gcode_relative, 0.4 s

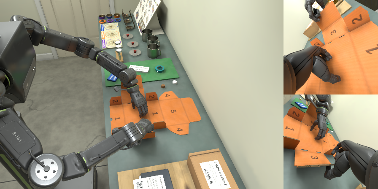R 565 -165 85, 12 16 -98, 54 82 20, 21, tips 10 15 92, 14 61 92, 5 36 63, -8 35 56, -18 33 50. L 556 24 14, 1 -1 -100, -46 89 -1, 56, tips 12 -2 104, 17 -71 105, 4 -71 105, -10 -74 102, -23 -74 92. Base. Camera 493 -758 889, 8 72 -69, 99 -12 -2

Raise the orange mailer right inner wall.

T1 G91 G1 X-1.9 Y69.9 Z15.6 A0.1 B0.0 C-0.3 S15.9
T1 M100 (thumb) 1.9 2.0 -1.0
T1 M100 (ring) -0.1 -1.2 0.9
T2 G91 G1 X-0.6 Y-0.4 Z0.4 A0.0 B0.0 C0.0 S54.3
M100 (base) 0.0 -0.2 -0.1
